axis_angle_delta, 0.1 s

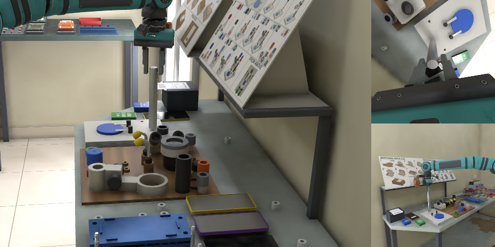R 763 202 205, 0 0 -100, -81 59 0, 34. Camera 51 -1216 637, 47 81 -35, 87 -49 4

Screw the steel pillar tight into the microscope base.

position: -0.2 0.1 0.0; rotation: 0.00 0.00 1.00 30.0; gripper: 3.9
